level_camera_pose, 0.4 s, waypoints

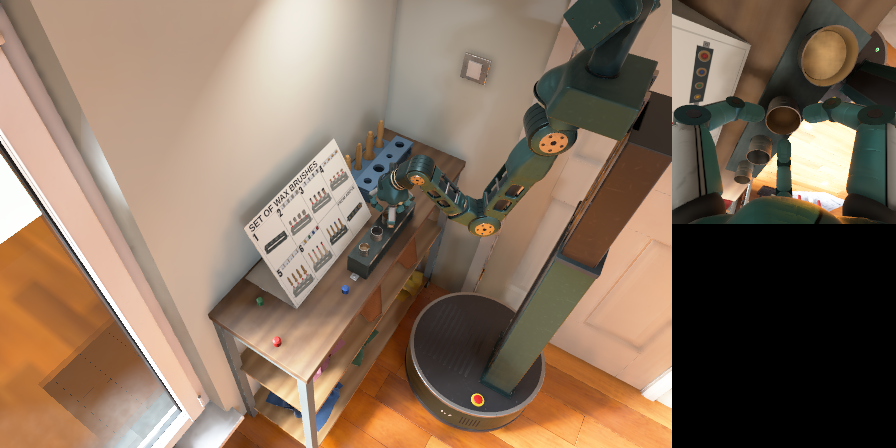R 172 1135 980, 0 100 0, 83 0 -55, 48, tips 0 -33 137, 28 16 136, -28 16 136. Base. Camera 1233, 1 77 64, 100 -1 0
R543784495500600500583500445048t500500500i500500500m500500500 B500500500

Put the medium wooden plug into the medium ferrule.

R544779497500600500581500441048
